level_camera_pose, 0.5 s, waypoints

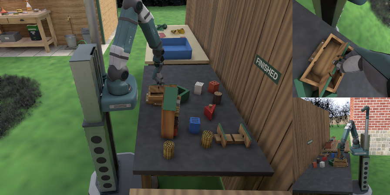R 102 662 1174, 61 78 -11, -76 62 21, 0, tips 41 54 118, 21 48 121, 4 48 120. Base. Camera 1599, -2 55 83, 100 3 0
R525666543561578489424562521000t500500500i500500500m500500500 B500500500

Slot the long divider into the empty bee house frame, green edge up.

R525671542561578489424562520000t487502501i499497498m501500500
